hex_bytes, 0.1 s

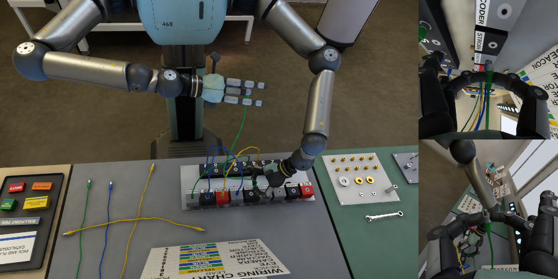R 145 525 530, 98 16 9, 18 -63 -76, 6, tips 0 -15 127, 23 86 142, 0 8 130, -23 78 145. L 225 933 413, -57 82 -8, 20 4 -98, 7, tips 0 15 129, 23 -78 145, 0 -10 131, -23 -77 145. Base. Camera 1049, 4 83 56, 100 -5 0

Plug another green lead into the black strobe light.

800800800800800800FFF800800800800800800800800800800800800800800800800800800FFF800800800800800800800800800800800800800800800
